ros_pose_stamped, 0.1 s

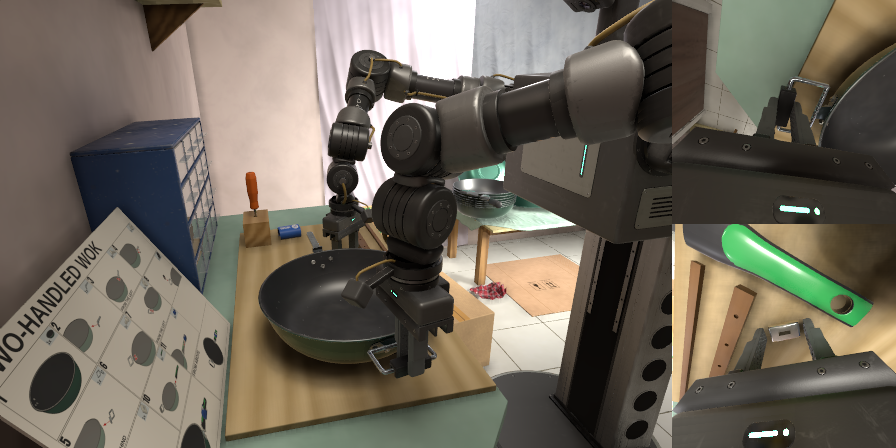R 535 -170 25, 0 0 -100, 74 67 0, 52. L 541 305 104, 0 0 -100, 19 -98 0, 19. Base. Camera 699 729 475, -15 -92 -36, -98 18 -5
right_pose: {position: {x: 0.5349, y: -0.1700, z: 0.0251}, orientation: {x: -0.404, y: -0.915, z: -0.001, w: 0.001}}
right_gripper: {position: 0.0517}
left_pose: {position: {x: 0.5407, y: 0.3053, z: 0.1038}, orientation: {x: 0.996, y: 0.093, z: -0.001, w: 0.002}}
left_gripper: {position: 0.0190}
base: {forward: 0.0000, left: 0.0000, turn_left: 0.000}

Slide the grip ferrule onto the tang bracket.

right_pose: {position: {x: 0.5352, y: -0.1699, z: 0.0252}, orientation: {x: -0.404, y: -0.915, z: -0.001, w: 0.001}}
right_gripper: {position: 0.0167}
left_pose: {position: {x: 0.5407, y: 0.3049, z: 0.1023}, orientation: {x: 0.996, y: 0.090, z: -0.001, w: 0.000}}
left_gripper: {position: 0.0000}
